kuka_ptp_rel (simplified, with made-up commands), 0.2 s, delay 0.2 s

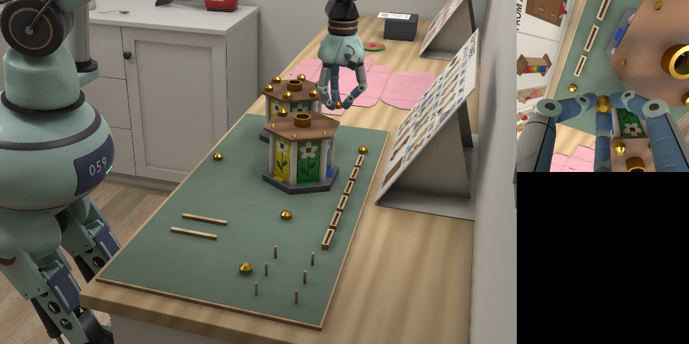R joints -21 38 80 -3 55 -154, 540 207 154, 0 0 -100, -100 6 0, 16, tips 0 -16 146, 15 9 146, -13 7 146. Torso joints 286. Base. Camera 767 -1017 634, -28 84 -46, 95 32 0

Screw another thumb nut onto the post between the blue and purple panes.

PTP_REL {A1 1.07, A2 0.14, A3 0.79, A4 0.04, A5 -0.94, A6 -1.87}
GRIP(1.4)
